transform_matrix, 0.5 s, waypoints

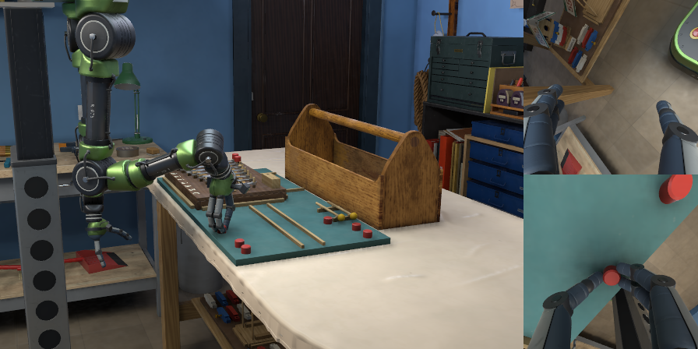R 347 -348 988, -4 -4 -100, -74 -67 5, 18, tips 0 -19 146, 12 17 147, -12 17 147. L 161 451 664, 54 2 -84, -74 -47 -49, 126, tips 0 75 145, 12 -74 147, -12 -74 147. Base. Camera -150 -1919 1528, 35 91 -23, 93 -36 0
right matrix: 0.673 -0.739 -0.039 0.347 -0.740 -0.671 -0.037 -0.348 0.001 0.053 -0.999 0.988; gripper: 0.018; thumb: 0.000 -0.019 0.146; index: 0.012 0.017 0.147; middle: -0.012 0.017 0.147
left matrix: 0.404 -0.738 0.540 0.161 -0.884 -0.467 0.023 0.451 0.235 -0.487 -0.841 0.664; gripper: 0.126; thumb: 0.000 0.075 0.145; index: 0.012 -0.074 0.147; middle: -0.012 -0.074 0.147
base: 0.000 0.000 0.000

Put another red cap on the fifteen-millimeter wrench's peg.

right matrix: 0.691 -0.722 -0.038 0.383 -0.723 -0.690 -0.037 -0.270 0.000 0.053 -0.999 1.027; gripper: 0.000; thumb: 0.000 -0.005 0.140; index: 0.012 0.007 0.143; middle: -0.012 0.009 0.143
left matrix: 0.404 -0.739 0.539 0.161 -0.884 -0.468 0.022 0.451 0.236 -0.486 -0.842 0.664
